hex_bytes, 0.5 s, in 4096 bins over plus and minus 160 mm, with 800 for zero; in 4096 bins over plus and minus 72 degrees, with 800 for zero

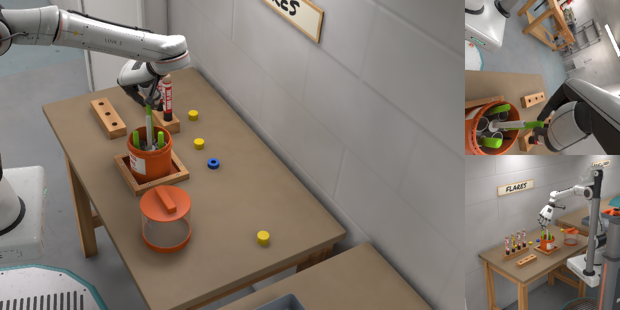R -196 973 1358, 19 91 36, -90 1 44, 3, tips 21 49 176, 23 81 178, 9 64 89, -14 61 80, -31 59 72. Camera 1192, 3 65 76, 100 -5 0

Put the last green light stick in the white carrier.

9157D8A84800800800FFF8037EF80B80080C80D800800800800800800800800800
